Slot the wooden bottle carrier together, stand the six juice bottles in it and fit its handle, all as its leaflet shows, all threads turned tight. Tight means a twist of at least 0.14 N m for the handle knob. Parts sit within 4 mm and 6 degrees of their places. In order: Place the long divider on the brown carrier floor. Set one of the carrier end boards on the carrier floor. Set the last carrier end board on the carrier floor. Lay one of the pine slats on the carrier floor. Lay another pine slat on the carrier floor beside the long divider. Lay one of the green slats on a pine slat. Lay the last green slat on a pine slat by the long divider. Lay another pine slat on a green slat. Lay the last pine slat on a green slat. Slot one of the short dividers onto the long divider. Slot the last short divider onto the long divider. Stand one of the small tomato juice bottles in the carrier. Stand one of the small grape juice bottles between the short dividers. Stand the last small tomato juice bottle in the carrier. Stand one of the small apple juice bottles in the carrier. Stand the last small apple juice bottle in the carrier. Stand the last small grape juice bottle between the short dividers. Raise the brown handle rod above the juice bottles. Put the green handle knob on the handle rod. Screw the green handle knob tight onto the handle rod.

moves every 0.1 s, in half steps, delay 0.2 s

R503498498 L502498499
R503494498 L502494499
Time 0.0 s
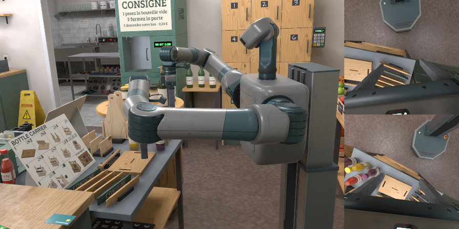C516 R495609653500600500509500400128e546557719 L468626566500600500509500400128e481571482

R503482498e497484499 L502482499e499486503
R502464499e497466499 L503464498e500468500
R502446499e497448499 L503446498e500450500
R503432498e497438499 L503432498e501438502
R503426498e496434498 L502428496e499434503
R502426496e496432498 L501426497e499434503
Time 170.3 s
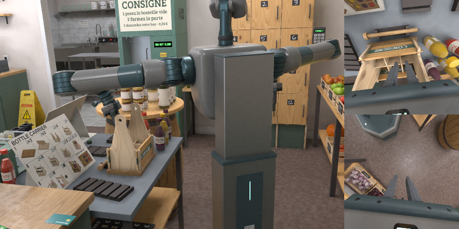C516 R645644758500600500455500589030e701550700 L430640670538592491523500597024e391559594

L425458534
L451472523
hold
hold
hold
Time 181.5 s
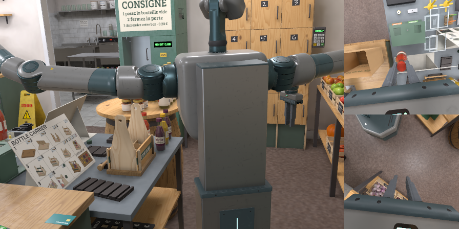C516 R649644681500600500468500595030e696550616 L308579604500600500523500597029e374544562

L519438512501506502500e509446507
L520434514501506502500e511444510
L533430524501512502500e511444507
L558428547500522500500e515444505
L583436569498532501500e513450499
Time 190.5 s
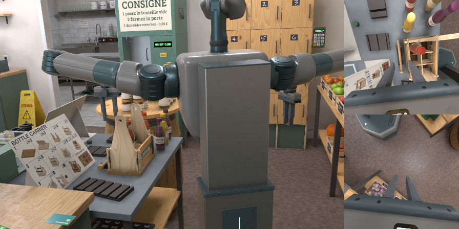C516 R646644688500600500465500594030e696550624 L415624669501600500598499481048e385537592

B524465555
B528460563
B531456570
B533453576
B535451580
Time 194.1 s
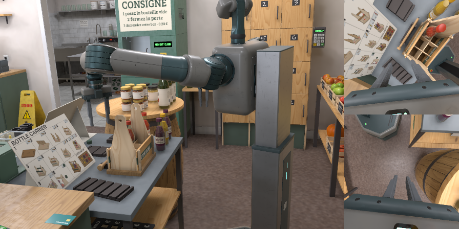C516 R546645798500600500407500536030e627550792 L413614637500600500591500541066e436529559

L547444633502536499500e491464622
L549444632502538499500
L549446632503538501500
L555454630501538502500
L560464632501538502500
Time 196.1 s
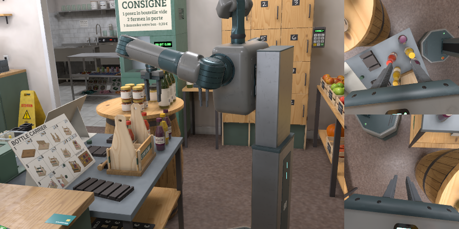C516 R546645798500600500407500536030e627550792 L472617731500600499582500443066e454533652

L547550544
L523536519503508501500
hold
hold
hold
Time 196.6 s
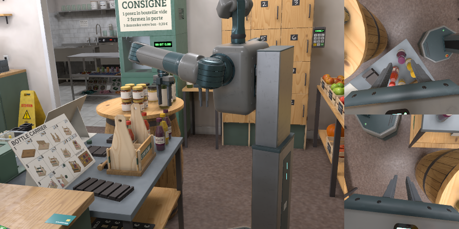C516 R546645798500600500407500536030e627550792 L484626743500600499573499432066e461540663

hold
hold
hold
hold
hold
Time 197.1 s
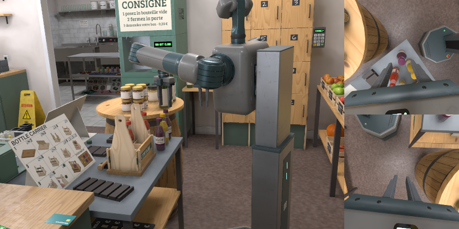C516 R546645798500600500407500536030e627550792 L484627743500600500573500432066e462541663

hold
hold
L500496496
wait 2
L500514496
L502532496500502500500
L502554496
L501564497
L501558497
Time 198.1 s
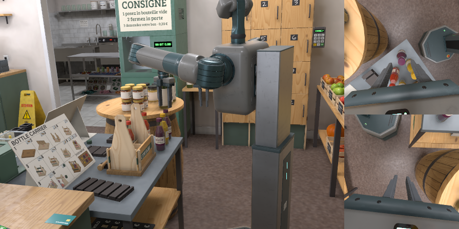C516 R546645798500600500407500536030e627550792 L484630743500600500573500431066e461543663

L501544497
L501524497
hold
hold
hold
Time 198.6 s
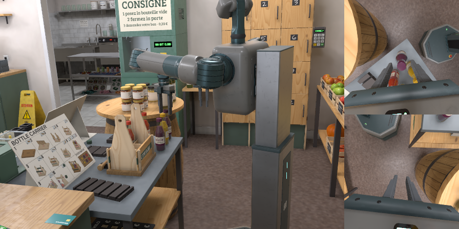C516 R546645798500600500407500536030e627550792 L484639743500600500572500431066e462548664

L501498497500500500460
L501498497500500500460
L501498497500500500460
L501498497500500500471
hold
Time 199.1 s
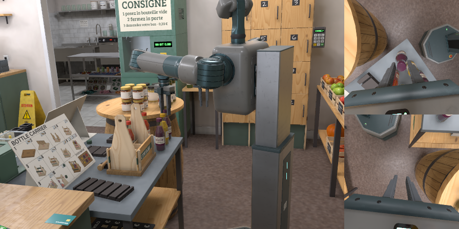C516 R546645798500600500407500536030e627550792 L484640743500600500572500431029e462548664

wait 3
L502484496
L502466496
L501428497500494500500
L500394496503490501500e502432492
L492366495503486501500
L485350495503484501500
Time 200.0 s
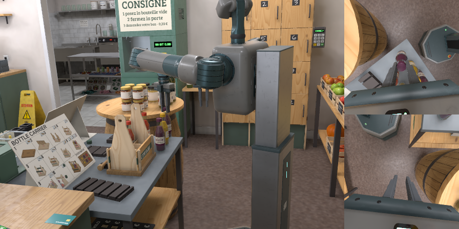C516 R546645798500600500407500536030e627550792 L484632743500600499574500433029e461543663

L470348492500484500500
L455350492500484500500
L442356488500484500500
L435360481500486500500
L427376460501486502500
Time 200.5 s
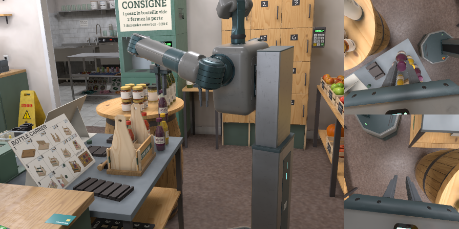C516 R546645798500600500407500536030e627550792 L478604742500600500581500441029e461527659

L420394436501486502500
L412428411501486502500
L402456395502486499500
L397480387500486500500e436488396
L396490385500488500500e439494394
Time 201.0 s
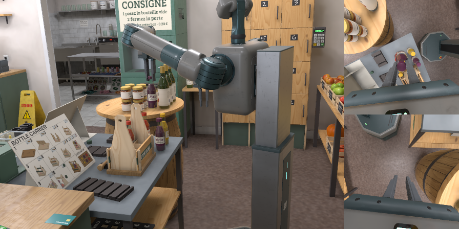C516 R546645798500600500407500536030e627550792 L462585731500600500586500449029e454518645

L396494385500488500500e445498396
L396496385500488500500e449504395
L396496385500486500500e454508397
L395496383500486500500e461508400
L397496382500486500500e465510399
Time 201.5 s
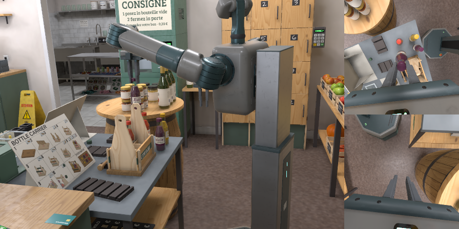C516 R546645798500600500407500536030e627550792 L441585709500600501590501457029e442517622

L400496380499486498500e471510401
L411496374500488500500e474510394
L425498368500488500500e479510387
L451504359500486500500e483510375
L481516355500486500500
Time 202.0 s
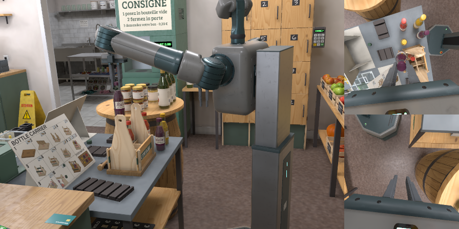C516 R546645798500600500407500536030e627550792 L422585685500600501594500465029e436518600

L522536370499484498500
L555558390499484498500
L577576419499486498500
L580586443499490498500
L565580464e495530475
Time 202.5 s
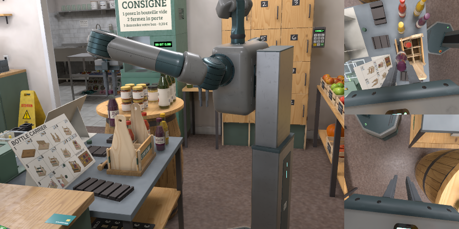C516 R546644797500600500407500536030e627550792 L425593662499600501597501475029e435522576

L544566480e494524490
L524540490
hold
hold
hold
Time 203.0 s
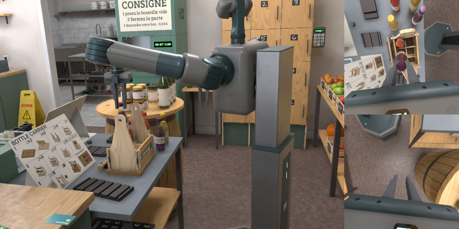C516 R546645798500600500407500536030e627550792 L433606657500600500597500477029e434527572

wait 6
L500500500
L500506500498500501500
L500526500
L499546498
L501562497
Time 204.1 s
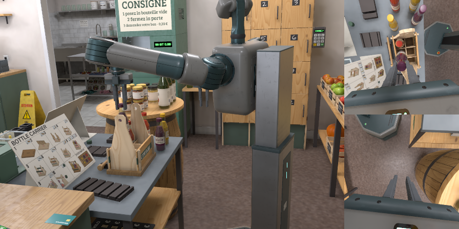C516 R546645798500600500407500536030e627550792 L433607658500600500597500477029e433527573

L501568497
L502570496
L501570497e491538512
L501570497e492536510
L502570496e493534511
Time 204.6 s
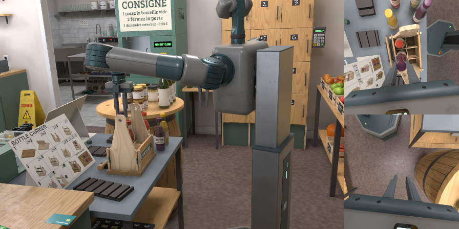C516 R546645798500600500407500536030e627550792 L433620658500600499597500477029e432534575

L501562497e493532509
L502550496e495528510
L501530497e496518509
Le498510508
hold
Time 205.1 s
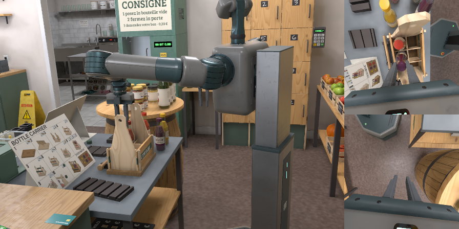C516 R546645798500600500407500536030e627550792 L433633658500600499597500477029e430540576

hold
hold
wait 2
L502500499500500500519
hold
hold
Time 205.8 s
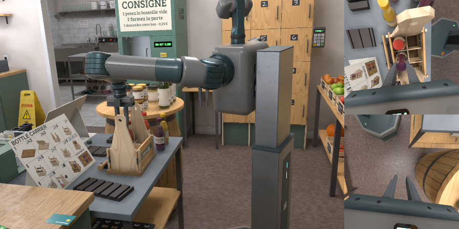C516 R546645798500600500407500536030e627550792 L433634658500600499597500477029e430541577

L501500497
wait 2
L501482497
L501462497503500501518
L504438502
L506420510
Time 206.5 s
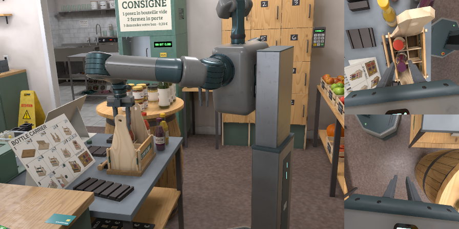C516 R546645798500600500407500536030e627550792 L433633658500600499597500477049e431540577

L513404534500500500500e507448531
L517392560e508440556
L523388577e511436580
L525386588e514438585
L526386590e517440587
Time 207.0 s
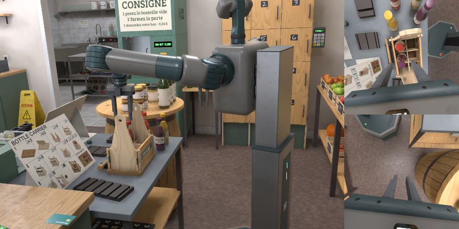C516 R546644798500600500407500536030e627550792 L435617664499600500597501477066e432530582

L526386590e520442588
L528392593e525444592
L530404601
L533434613
L535466624
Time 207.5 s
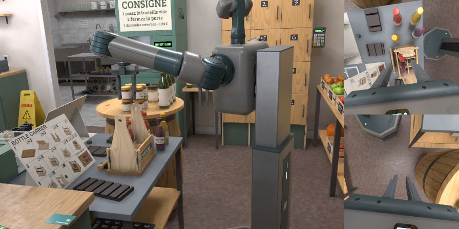C516 R546645798500600500407500536030e627550792 L440595682500600500597500477066e436518599

L535514621
L532552616
L530582605503500501500
L528598597
L526606594
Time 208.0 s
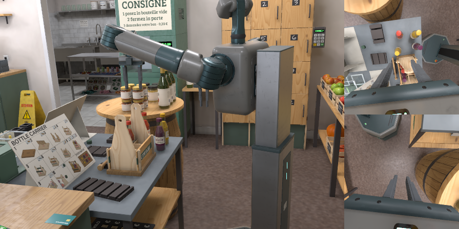C516 R546645798500600500407500536030e627550792 L446593706500600499597500477066e441520623

L525610592e529570599
L525612592
L524608586
L520594565
L511576538503500501500
